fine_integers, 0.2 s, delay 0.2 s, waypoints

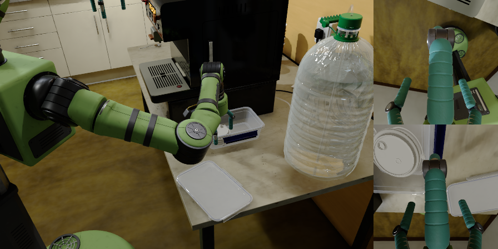R 448 -420 90, 2 -4 -100, -14 -99 4, 96. L 477 -7 450, 0 0 -100, 0 -100 0, 102. Camera -347 -787 754, 70 42 -58, 48 -87 -6
44760,-41976,9046,30918,-2208,433,9575,47688,-735,44989,31408,16,-26,10200

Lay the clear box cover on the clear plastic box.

38840,-44085,7846,31202,-858,169,9576,47695,-670,44996,31411,18,-5,10200
